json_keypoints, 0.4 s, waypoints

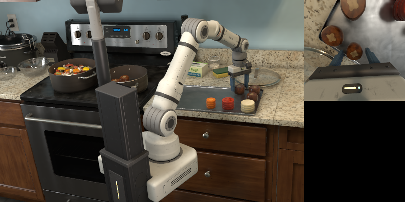R 651 7 38, -1 0 -100, -93 37 1, 69. Base. Camera -996 -1084 923, 62 66 -43, 69 -71 -10
{"arm": {"points": [652.1, 7.0, 157.6, 692.5, -9.4, 37.2, 609.6, 23.9, 37.9]}, "base": [0.0, 0.0, 0.000]}

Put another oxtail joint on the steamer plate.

{"arm": {"points": [652.1, 7.1, 149.3, 692.7, -9.4, 28.9, 609.7, 23.9, 29.6]}, "base": [0.3, 0.0, 0.000]}
